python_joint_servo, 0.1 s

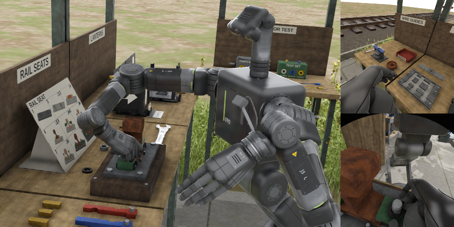R joints 90 34 -104 82 123 -107 -90, 370 -221 115, -25 -41 -88, -85 52 0, 31, tips 15 15 108, 16 78 108, 7 44 74, -10 40 66, -22 39 59. L joints 22 54 30 120 68 -98 57, 418 403 319, 32 -56 -77, -87 -50 0, 96, tips 15 12 123, 21 -106 124, 4 -106 125, -13 -107 122, -28 -104 102. Torso joints 293. Base. Camera 876 1247 794, -39 -87 -31, -92 39 6
right.servo_j([1.575, 0.591, -1.812, 1.427, 2.154, -1.864, -1.570])
right.gripper.move(0.031)
right.move_thumb(0.015, 0.015, 0.108)
right.move_index(0.016, 0.078, 0.108)
right.move_middle(0.007, 0.044, 0.074)
right.move_ring(-0.010, 0.040, 0.066)
right.move_little(-0.022, 0.039, 0.059)
left.servo_j([0.387, 0.935, 0.526, 2.086, 1.190, -1.702, 0.995])
left.gripper.move(0.096)
left.move_thumb(0.015, 0.012, 0.123)
left.move_index(0.021, -0.106, 0.124)
left.move_middle(0.004, -0.106, 0.125)
left.move_ring(-0.013, -0.107, 0.122)
left.move_little(-0.028, -0.104, 0.102)
torso.move(0.293)
base.move(0.000, 0.000, 0.000)

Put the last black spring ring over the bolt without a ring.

right.servo_j([1.595, 0.617, -1.783, 1.412, 2.209, -1.864, -1.496])
right.gripper.move(0.025)
right.move_thumb(0.016, 0.019, 0.108)
right.move_index(0.016, 0.075, 0.108)
right.move_middle(0.006, 0.044, 0.073)
right.move_ring(-0.010, 0.040, 0.065)
right.move_little(-0.021, 0.039, 0.058)
